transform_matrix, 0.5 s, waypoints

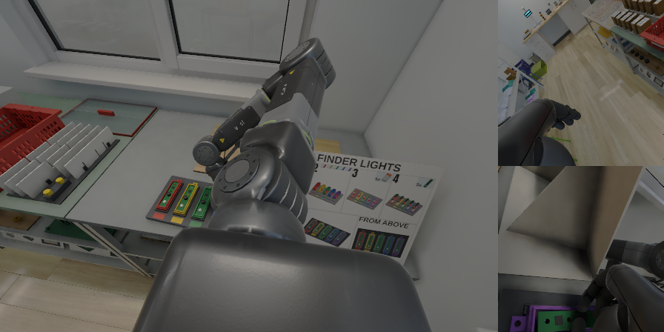R 78 -403 45, 1 0 -100, -84 54 0, 2, tips 17 33 107, 19 57 109, 7 44 67, -10 42 60, -21 41 54. L 517 139 524, 0 0 -100, -100 0 0, 96, tips 15 12 123, 21 -106 124, 4 -106 125, -13 -107 122, -28 -104 102. Base. Head -81 47. Camera 23 -81 601, 7 -67 -74, -99 -15 4
right matrix: -0.542 -0.840 0.006 0.078 -0.840 0.542 0.002 -0.403 -0.005 -0.004 -1.000 0.045; gripper: 0.002; thumb: 0.017 0.033 0.107; index: 0.019 0.057 0.109; middle: 0.007 0.044 0.067; ring: -0.010 0.042 0.060; little: -0.021 0.041 0.054
left matrix: -0.001 -1.000 -0.001 0.517 -1.000 0.001 0.002 0.139 -0.002 0.001 -1.000 0.524; gripper: 0.096; thumb: 0.015 0.012 0.123; index: 0.021 -0.106 0.124; middle: 0.004 -0.106 0.125; ring: -0.013 -0.107 0.122; little: -0.028 -0.104 0.102
base: 0.000 0.000 0.000
head: -1.420 0.819

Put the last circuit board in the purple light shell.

right matrix: -0.556 -0.831 -0.001 0.077 -0.831 0.556 -0.007 -0.404 0.006 -0.003 -1.000 0.034; gripper: 0.000; thumb: 0.018 0.036 0.106; index: 0.019 0.053 0.107; middle: 0.007 0.044 0.068; ring: -0.010 0.042 0.059
